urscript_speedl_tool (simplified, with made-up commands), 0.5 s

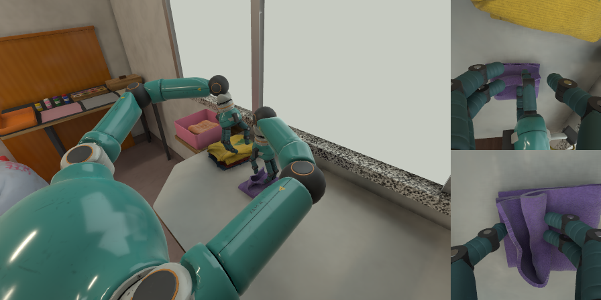R 94 559 647, -2 100 0, 61 1 -79, 42, tips 0 -30 146, 12 29 147, -12 28 146. L 19 473 725, 27 95 -18, 78 -10 62, 49, tips 0 34 145, 12 -33 146, -12 -32 146. Base. Camera 598, -4 56 83, 100 8 0

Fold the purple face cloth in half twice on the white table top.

right: speedl(in_tool([0.001, -0.014, 0.000, 0.00, 0.00, 0.00]), a=5)
right: rq_move(135)
right: set_thumb([0.000, -0.013, 0.000])
right: set_index([0.000, 0.012, 0.000])
right: set_middle([0.000, 0.014, 0.000])
left: speedl(in_tool([0.000, 0.000, 0.000, 0.00, 0.00, 0.00]), a=5)
left: rq_move(155)
left: set_thumb([0.000, 0.000, 0.000])
left: set_index([0.000, 0.000, 0.000])
left: set_middle([0.000, 0.000, 0.000])
set_base([0.000, 0.000, 0.000])
